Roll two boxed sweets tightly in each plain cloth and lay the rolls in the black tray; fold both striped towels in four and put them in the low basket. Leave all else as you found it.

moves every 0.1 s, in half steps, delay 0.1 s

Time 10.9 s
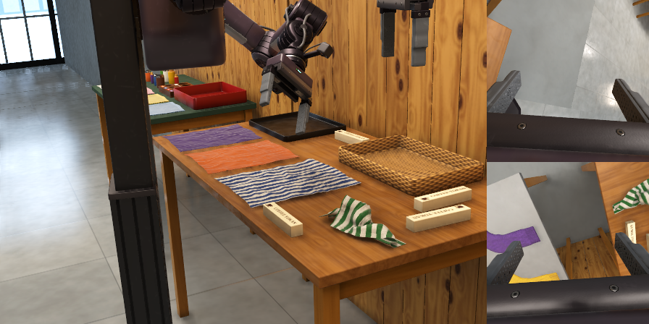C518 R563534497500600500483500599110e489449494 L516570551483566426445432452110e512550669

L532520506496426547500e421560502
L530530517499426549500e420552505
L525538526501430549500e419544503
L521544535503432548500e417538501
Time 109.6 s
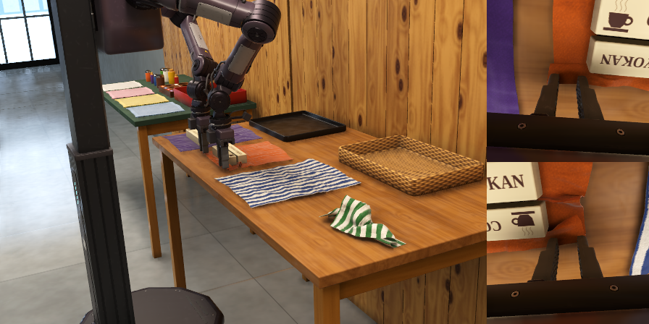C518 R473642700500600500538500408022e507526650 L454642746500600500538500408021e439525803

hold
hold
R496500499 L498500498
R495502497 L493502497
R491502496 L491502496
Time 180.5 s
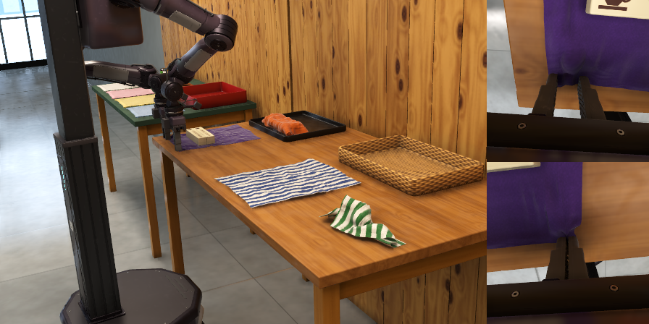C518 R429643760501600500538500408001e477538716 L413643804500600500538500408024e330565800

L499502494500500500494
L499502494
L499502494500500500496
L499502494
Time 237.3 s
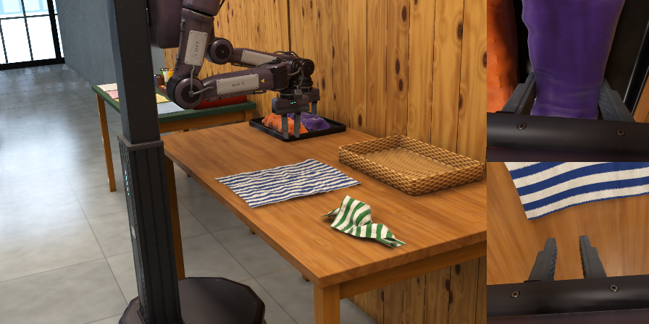C518 R528622707500600500405500469027e452571662 L549639822500600500592500540067e469559787

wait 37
L498498498502500500512
hold
hold
hold
L498494498
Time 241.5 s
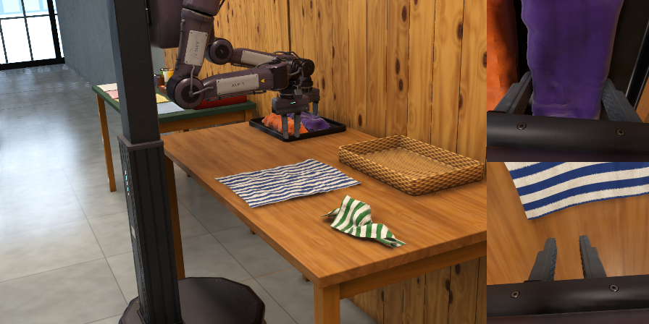C518 R528622707500600500405500469027e452571662 L549639822500600500592500540079e469559787

L498490498
L498484500
L498474500
R500498500 L498468498
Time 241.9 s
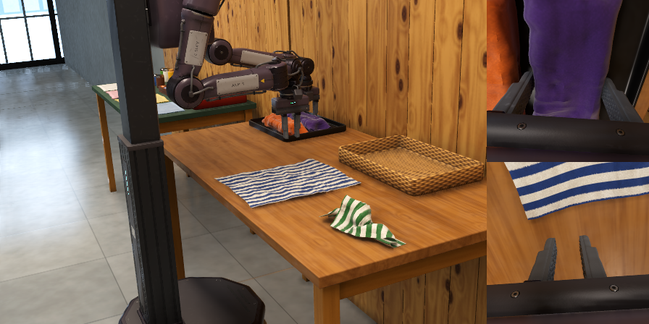C518 R528622707500600500405500469027e452571662 L549638822500600500592500540079e468560787

R507500505 L498464498
R514500510 L498464498
R524500518500498500500 L498466500
R535500526 L499468496498500500497
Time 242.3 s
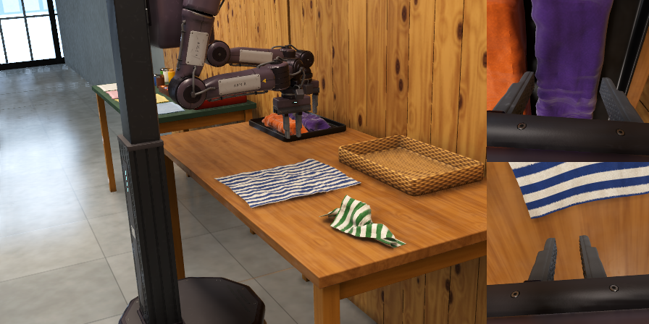C518 R530622708500600500405500469027e454572663 L549630822500600501592500540079e466561786

R547500532500498500500 L497470484
R552500537500496500500 L497474470
R557498543 L496480458
R563498545502496498500 L497484452
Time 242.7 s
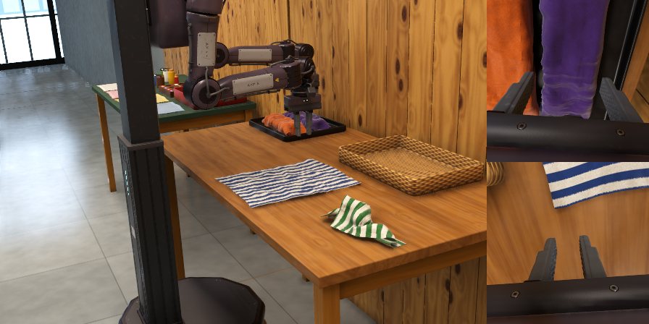C518 R539623714500600500406500467027e464574669 L549625820500600500592500540079e465563785

R566500547502496498500 L497492452500500500497
R566500547500496500500 L498498454
R566500547500496500500 L496500454500500500497
R563500545 L496502456
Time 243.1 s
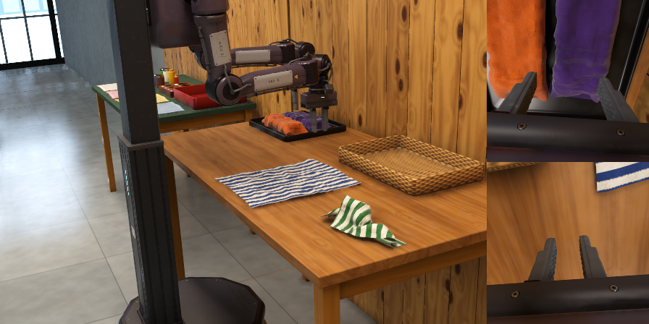C518 R555623726500600500407500464027e481573676 L549622808500600500592500540073e462565781

R559500542502498498500 L496502456500500500497
R554498539502496498500 L496500458
R547498532 L497500464500500500497
R535498526500498500500 L497502472
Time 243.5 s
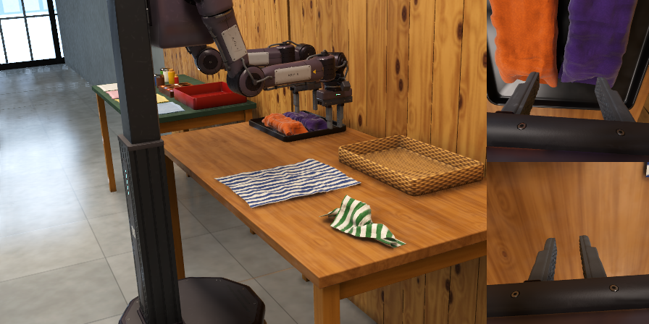C518 R567624734500600500407500462027e496568683 L549623800500600500592500540067e460566777

R517498513 L497500484500500500497
hold
L498498498500500500497
hold
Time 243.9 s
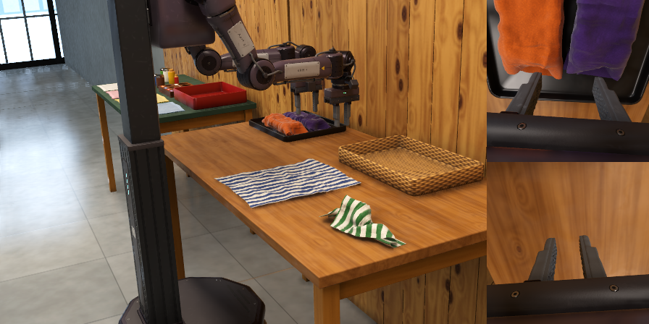C518 R573623739500600500408500461027e501565686 L549623795500600500592500540061e459567776

L498498500500500500497
hold
L498498502500500500497
hold
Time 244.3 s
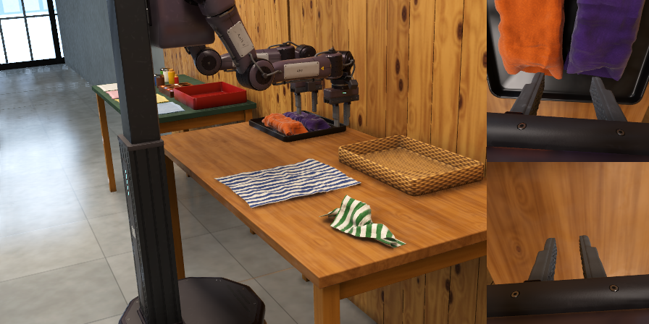C518 R573623739500600500408500461027e501566686 L548623795500600500592500540055e459567776

L498498500500500498497
hold
L498498498500500500497
hold
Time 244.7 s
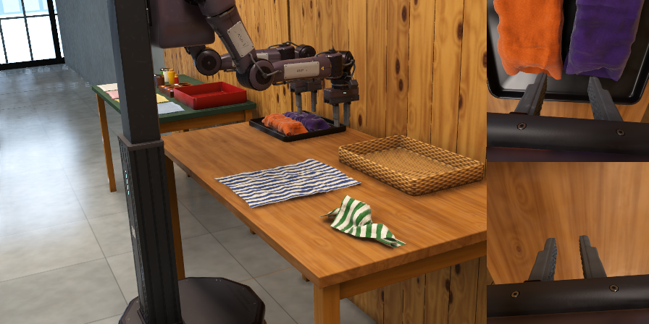C518 R573623739500600500408500461027e501566686 L549623795500600500592500540049e459567776

L498498500500500500497
B499498500
L498498498500500500497 B495492500
B490483500
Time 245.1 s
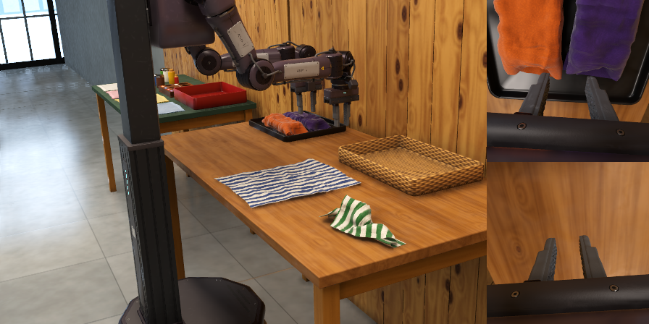C518 R573624739500600500408500461027e501566685 L549623795500600500592500540043e459567776

L497496492502500500497 B485473500
B481465500
L499496492502500500497 B477458500
L500498498500500500500 B474453501
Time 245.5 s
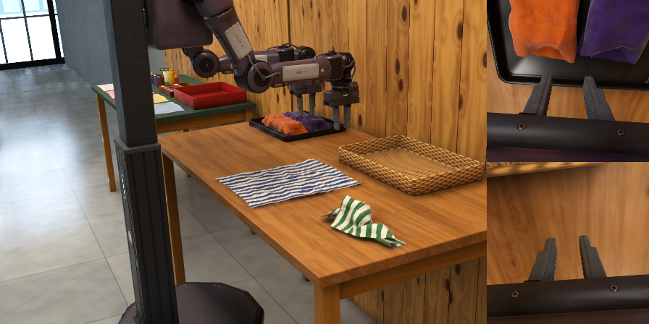C518 R572624730500600499408500461027e500566673 L547624786500600500592500540037e458567764

L498498500500500500497 B471448501
L498498500 B469445500
B468443500
B468442501
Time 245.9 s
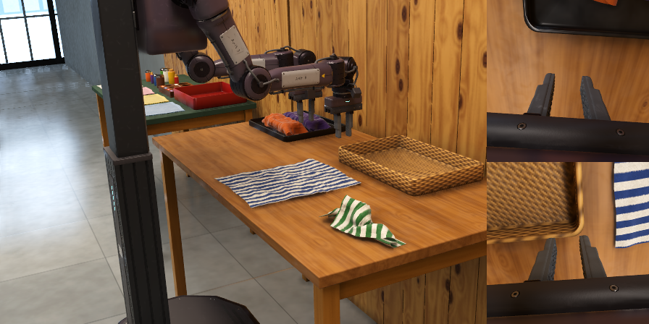C518 R569623701500600500408500461027e497566647 L545623758500600500592500540031e455567738

B468443501
B469445500
L498500500500500500497 B472449500
B475454500
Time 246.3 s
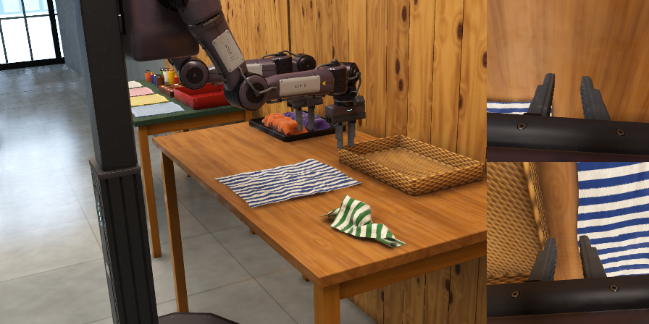C518 R567623676500600500408500460027e495566619 L542623732500600500592500540031e452567709

B478461500
L499500504 B482468500
B486475501
B491484501
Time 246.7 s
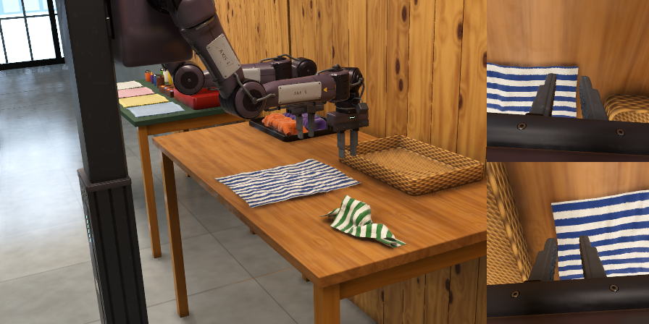C518 R565623651500600500408500460027e493565598 L540623708500600501592500540028e451567689

B496493500
hold
hold
hold
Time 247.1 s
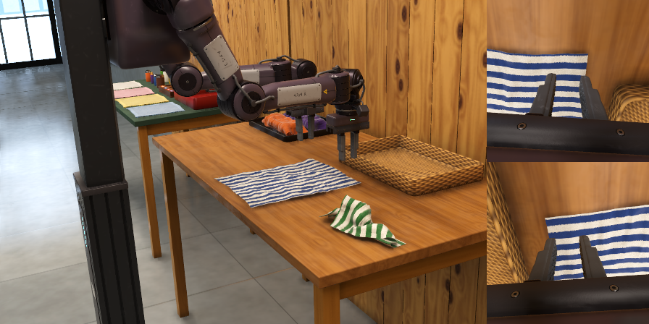C518 R564623647500600500408500460027e493565593 L539623703500600500592500540028e450566684

hold
hold
L497496496
hold
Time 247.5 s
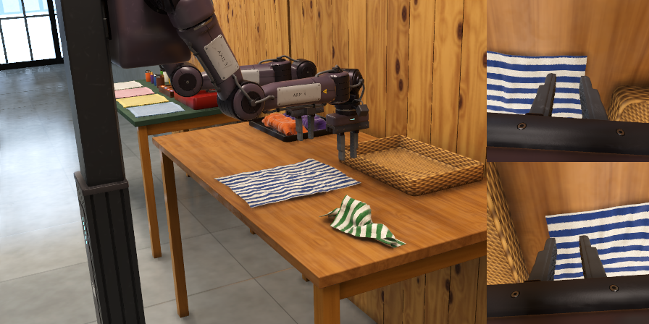C518 R564624647500600500408500460027e492566593 L539624704500600500592500540028e450567684

hold
R500512500500500500503 L500514502500500500503
R504528499500500500505 L502528502500500500505
R506536501 L502536502
